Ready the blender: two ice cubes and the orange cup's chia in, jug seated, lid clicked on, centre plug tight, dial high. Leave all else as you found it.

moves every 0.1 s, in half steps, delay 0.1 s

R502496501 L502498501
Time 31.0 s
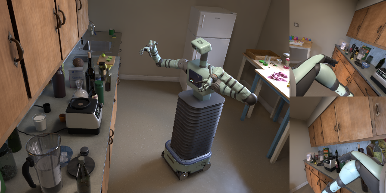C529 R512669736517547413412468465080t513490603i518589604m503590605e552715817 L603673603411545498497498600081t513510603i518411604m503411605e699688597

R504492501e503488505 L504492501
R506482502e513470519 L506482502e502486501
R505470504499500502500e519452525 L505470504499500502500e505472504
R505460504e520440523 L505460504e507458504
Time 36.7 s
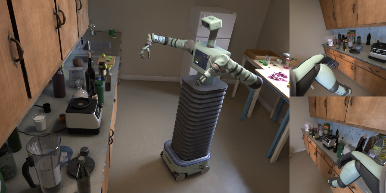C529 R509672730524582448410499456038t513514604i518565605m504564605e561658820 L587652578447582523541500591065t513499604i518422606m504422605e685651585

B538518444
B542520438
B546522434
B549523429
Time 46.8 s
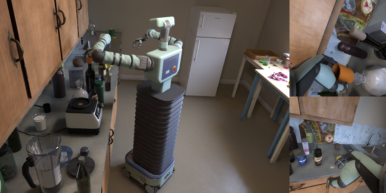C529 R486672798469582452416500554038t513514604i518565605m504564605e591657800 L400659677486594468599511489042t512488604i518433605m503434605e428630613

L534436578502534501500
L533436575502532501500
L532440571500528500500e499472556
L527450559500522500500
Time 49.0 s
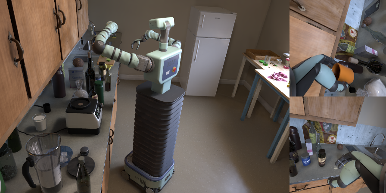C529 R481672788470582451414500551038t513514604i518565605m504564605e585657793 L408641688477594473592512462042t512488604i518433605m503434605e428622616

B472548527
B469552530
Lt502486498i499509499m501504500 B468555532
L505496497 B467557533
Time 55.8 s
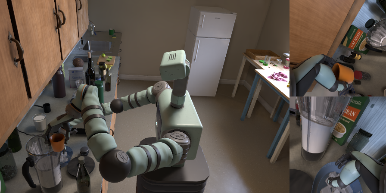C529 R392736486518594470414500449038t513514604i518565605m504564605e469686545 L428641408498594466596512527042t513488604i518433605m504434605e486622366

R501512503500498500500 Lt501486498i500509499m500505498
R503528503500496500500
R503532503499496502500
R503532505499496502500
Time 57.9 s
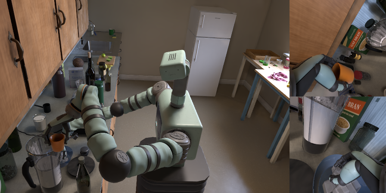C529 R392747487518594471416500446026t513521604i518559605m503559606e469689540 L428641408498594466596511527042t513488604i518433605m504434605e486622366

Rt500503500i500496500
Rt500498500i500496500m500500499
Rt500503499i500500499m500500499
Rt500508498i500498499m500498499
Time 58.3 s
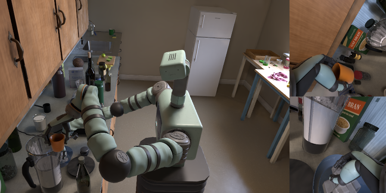C529 R392746487518594471416500446022t513521604i518554605m503557605e469689540 L428641408498594466596511527042t513488604i518433605m504434605e486622366

Rt501511498i500496499m500496499
R504482501t500508498m500495499
R504460499i500497499m500493498
R508438501500502500500t499506499
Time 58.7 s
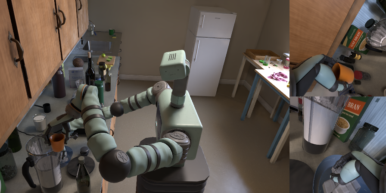C529 R392744487518594471416500446016t514526604i518550604m503559606e469688542 L428641408498594466596511527042t513488604i518433605m504434605e486622366

R513418500498508499500i500499500m501492498
R516404497494512498500i500499500 Lt502486498i499509499m500504500
R518398495492514498500
R518396495493514496500t499508498i500498500m500492498
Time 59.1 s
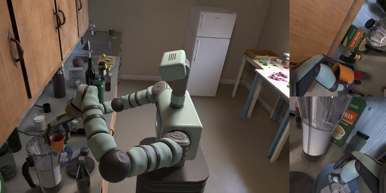C529 R394726486517593468412499452015t513525604i518549604m504558606e469684553 L428641408498594466596511527042t513488604i518433605m504434605e486622366

R519396493493514496500
R518396491492516498500
R517396486492516498500
R518398483493516496500t499509498m501491497
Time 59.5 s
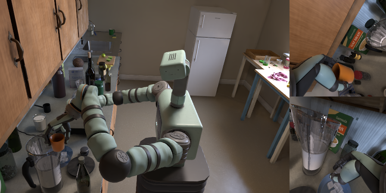C529 R398703484514591461407498463014t514525604i518547604m503558606e468676559 L428641408498594466596511527042t514488604i518433605m503434605e486622366

R519398481493518496500
R517400474492518498500
R513402464492518498500
R506416449493518496500
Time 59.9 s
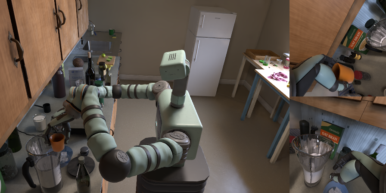C529 R401681479510589455403499477014t514525604i518547604m503558606e464665558 L428641409498594466596511527042t514488604i518433605m503434605e486622366

R495438431494516498500
R484472417496510499500
R482512410498504499500
R487542416
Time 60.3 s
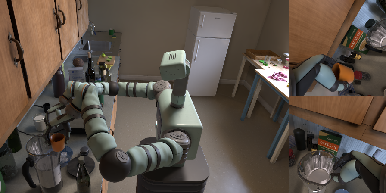C529 R398671463507587451401501486014t514525604i518547604m503558606e459659543 L428641408498594466596511527042t514488604i518433605m503434605e486622366

R493562431
R497566455 Lt500486498
R501560484
R504542499
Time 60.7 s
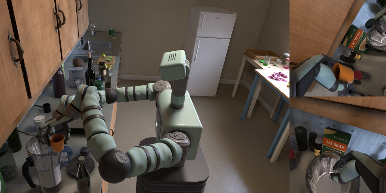C529 R396685449507587451401501486014t514525604i518547604m504558606e460665533 L428641408498594466596511527042t513488604i518433605m503434605e486622366

R503518503
hold
hold
hold
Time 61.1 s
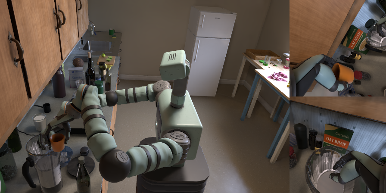C529 R396689449507587451401500486014t514525604i518547604m504558606e460666533 L428641408498594466596511527042t513488604i518433605m503434605e486622366

Rt499504499m500495498
Rt499500500m500499500
Rt500499500i500501500m500501500
Rt500499500i500502500m500502500
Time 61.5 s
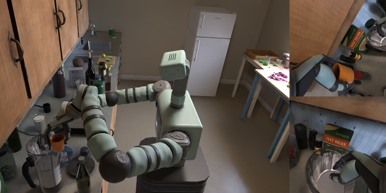C529 R396689449507587451401500486016t513524605i518547604m503558606e460666533 L428641408498594466596511527042t513488604i518433605m503434605e486622366

Rt500498500i500503500m500502500
Rt500493500i500511501m500506499
Rt500490500i500514502m500507499
Ri500512501m500504499
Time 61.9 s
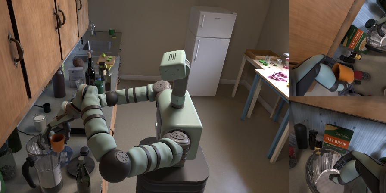C529 R396689449507587451401500486026t513520605i518555604m503563606e460666533 L428641408498594466596511527042t513488604i518433605m503434605e486622366

hold
Ri500503500
hold
hold
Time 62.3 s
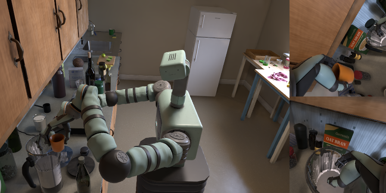C529 R396689449507587451401500486038t513514605i518564605m503565605e460666533 L428641408498594466596511527042t513488604i518433605m503434605e486622366

R503482505i500501500
R501458509
R500440527500502500500t499500500
R495430555
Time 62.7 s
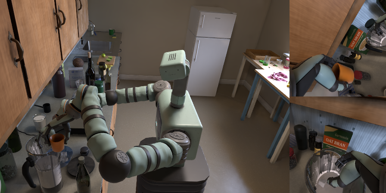C529 R396683450507587451401500486039t513514605i518565605m503565605e459663535 L428641408498594466596511527042t513488604i518433605m503434605e486622366

R493442582500504500500
R492470598500506500500
R486510596500506500500
R481550580500506500500
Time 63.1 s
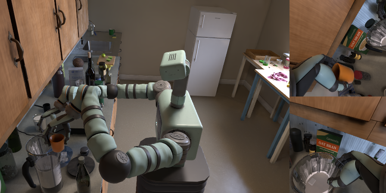C529 R393675468505587450400500490039t512514605i518565605m503565605e461662549 L428641408498594466596511527042t513488604i518433605m503434605e486622366

R478578562500508500500 Lt499486498
R479592546500508500500
R481596534500508500500
R483600528500508500500
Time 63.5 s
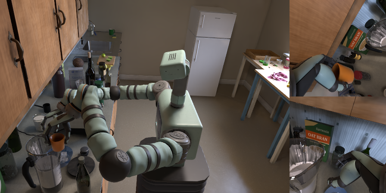C529 R388693481502587450400500496039t512514605i518565605m503565605e465672554 L428641409498594466596511527042t512487604i518433605m503434605e486622366

R485600527500506500500
R490602526500506500500
R492602525499508502500
R495600523499508502500
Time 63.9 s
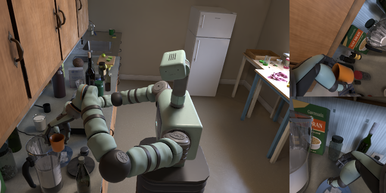C529 R385716487500586450400501501039t512514605i518565605m503565605e469683553 L428641408498594466596511527042t511487604i518433605m503434605e486622366

R496588518502506501500e511528485 Lt502486498
R498568514502506501500e505518483
R501544511
R503516505
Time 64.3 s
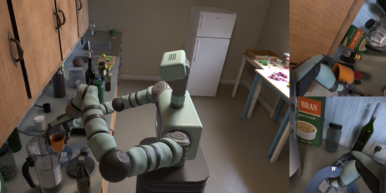C529 R383733490498587450400500505039t512514605i518565605m503565605e471688551 L428641408498594466596511527042t512488604i518433605m503434605e486622366

hold
hold
hold
hold
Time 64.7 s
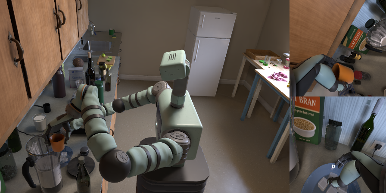C529 R383736491497587450400500506039t512514605i518565605m503565605e471688550 L428641408498594466596511527042t512488604i518433605m503434605e486622366

R500512500500496500500
R498528499500492500500
R500532500500492500500
R501530498500492500500
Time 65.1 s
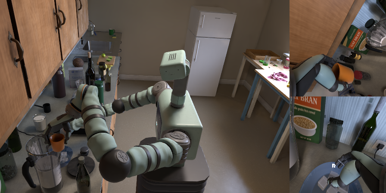C529 R383740491499587450400500502039t512514605i518565605m503565605e471689547 L428641408498594466596511527042t512488604i518433605m503434605e486622366

R502526501
R504518501
R504508501
hold
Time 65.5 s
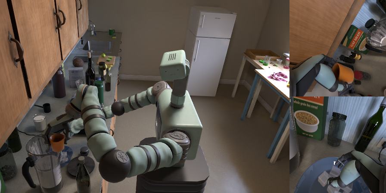C529 R383746491501587450400500499039t512514605i518565605m503565605e471690543 L428641408498594466596511527042t512488604i518433605m503434605e486622366

hold
hold
Rt500506500i500495500m500494500
Rt500512500i500489500m500489500
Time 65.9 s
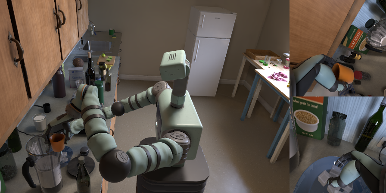C529 R383746491501587450400500499038t512514605i518565605m503565605e471690543 L428641408498594466596511527042t512488604i518433605m503434605e486622366

Rt500509500i500491500m500491500
Rt501505499i500497500m500499500
Rt501508498i500496499m500499499
Rt501511497i500495498m500498498
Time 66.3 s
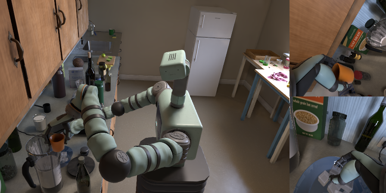C529 R383746491501587450400500499023t513521605i518557605m503558606e471690543 L428641408498594466596511527042t512488604i518433605m503434605e486622366

R504484501i500494498m500496498
R504462499i500493498m500496499
R508438496 Lt503486498m500505498
R511418491
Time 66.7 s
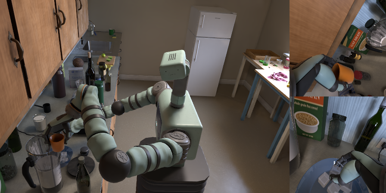C529 R383741490501587450400500499021t513523604i518557605m503557605e470689547 L428641408498594466596511527042t512488604i518433605m503434605e486622366

R517406486
R521400481
R523398480e488462524 Lt500485498
R523398482498498499500e485458520
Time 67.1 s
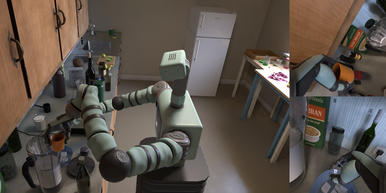C529 R386721487500587450400500499021t513523604i518557605m503557605e469682554 L428641408498594466596511527042t514488604i517433605m503435604e486622366

R522398484e485458514
R522398484
R522396484500498500500
R521396481
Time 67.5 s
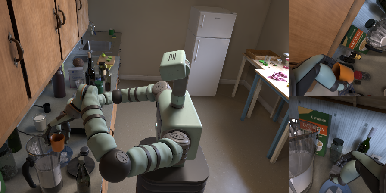C529 R390699483500587450400500499021t513523604i518557605m503557605e466672557 L428641408498594466596511527042t514488605i517433605m503434604e486622366

R520400477500498500500
R519402468 Lt499486498m501504500
R516416450500496500500
R512438428500492500500
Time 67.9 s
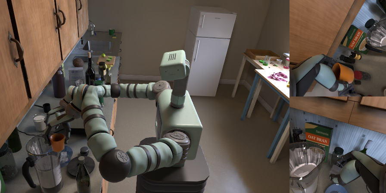C529 R394680478501587450400500498021t513523604i518557605m503557605e463664555 L428641408498594466596511527042t513488604i517433605m503434605e486622366

R506470414500492500500
R504506407500490500500
R504536413498490499500
R507558431497492501500
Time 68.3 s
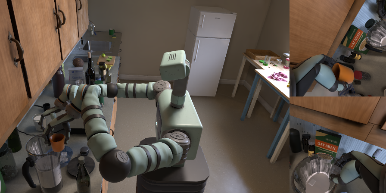C529 R395674457505587450400501490021t513523604i518557605m503557605e459659537 L428641408498594466596511527042t512487604i518433605m504434605e486622366

R509564457499494502500
R507556485
R504540501
R503516505
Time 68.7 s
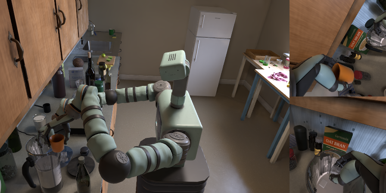C529 R396688449507587451401500487021t513523604i518557605m503557605e460666533 L428641408498594466596511527042t512487604i518433605m504434605e486622366

R503502503
hold
hold
Rt500505499i499497499m500498499
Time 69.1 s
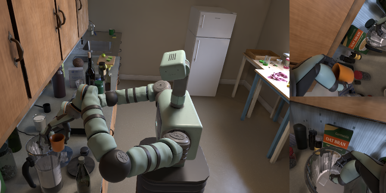C529 R396689449507587450401500487021t513523604i518557605m503557605e460666533 L428641408498594466596511527042t512487604i518433605m504434605e486622366

R503494503t499500500i500499500m500499500
R503490503t500499500i500501500m500501500
R503482503t500499500i500502500m500502500 L502498507t502486498m500505499
R503462505t500498500i500503500m500503500 L493508523500508500500
